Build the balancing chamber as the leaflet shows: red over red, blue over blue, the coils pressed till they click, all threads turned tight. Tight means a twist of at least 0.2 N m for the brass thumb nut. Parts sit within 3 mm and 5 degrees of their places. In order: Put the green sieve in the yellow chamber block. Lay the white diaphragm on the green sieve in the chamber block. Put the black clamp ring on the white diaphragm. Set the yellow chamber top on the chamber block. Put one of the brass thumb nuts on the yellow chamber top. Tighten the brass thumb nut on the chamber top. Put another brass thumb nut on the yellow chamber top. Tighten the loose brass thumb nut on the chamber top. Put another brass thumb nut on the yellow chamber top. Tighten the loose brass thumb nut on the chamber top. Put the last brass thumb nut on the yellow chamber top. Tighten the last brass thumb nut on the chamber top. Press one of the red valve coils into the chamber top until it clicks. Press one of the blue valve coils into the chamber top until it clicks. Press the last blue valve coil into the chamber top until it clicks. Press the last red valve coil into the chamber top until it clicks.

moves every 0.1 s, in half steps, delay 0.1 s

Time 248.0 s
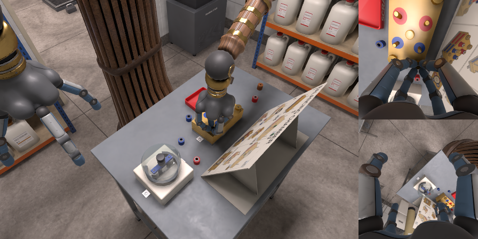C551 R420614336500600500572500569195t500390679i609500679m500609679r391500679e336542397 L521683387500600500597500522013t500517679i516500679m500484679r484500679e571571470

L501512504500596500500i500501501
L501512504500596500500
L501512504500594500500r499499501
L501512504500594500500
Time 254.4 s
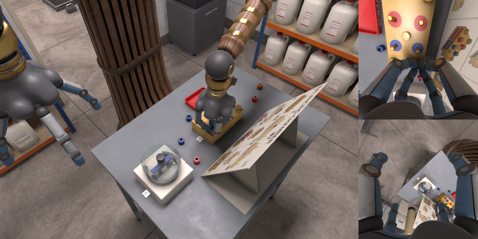C551 R421614336500600500572500569195t500390679i609500679m500609679r391500679e336542397 L521684387500600500598500519013t500516678i516501678m500483679r484499678e571570469

L501502504500498500500
Lt500500501r500501501
L499502504500508500500i500499501
L499504504500540500500m500501500
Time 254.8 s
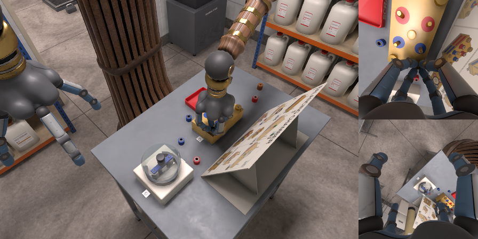C551 R420614336500600500572500569195t500390679i609500679m500609679r391500679e336542397 L521684388500600500596500527013t500516678i516501678m500483679r484499678e571570469

L501510504500576500500
L501512504500592500500i501499500
L501512504500594500500i501500500
L499512504500594500500t500501500
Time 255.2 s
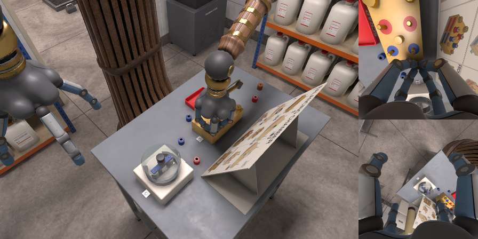C551 R420614336500600500572500569195t500390679i609500679m500609679r391500679e336542397 L521684388500600500599500488013t500516679i516499679m500484679r484501679e571571469

L499510504500594500500i501501501
L501510504500594500500r499499501
L501510504500596500500r498498501
L501510504500596500500i501502501
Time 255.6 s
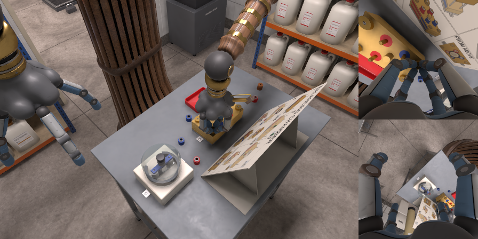C551 R421614336500600500572500569195t500390679i609500679m500609679r391500679e336542397 L521684387500600500561500421013t500516679i516499679m500484679r485501679e571573470

L501510504500594500500
L501510504500594500500i501503501r498498501
L499510504500594500500
L499510504500594500500
